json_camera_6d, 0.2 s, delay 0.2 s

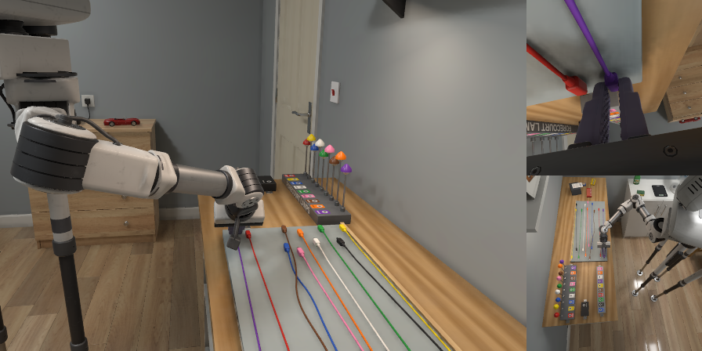R -69 133 992, -14 48 86, -99 2 -17, 11. Base. Camera 442, 3 -96 -28
{"arm": {"position": [-0.069, 0.133, 0.992], "rotation": [0.095, 0.875, -0.475, -0.986, 0.017, -0.167], "gripper": 0.011}, "base": [0.000, 0.000, 0.000]}

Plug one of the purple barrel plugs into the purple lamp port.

{"arm": {"position": [-0.066, 0.091, 0.981], "rotation": [0.107, 0.868, -0.485, -0.984, 0.022, -0.178], "gripper": 0.000}, "base": [0.000, 0.000, 0.000]}
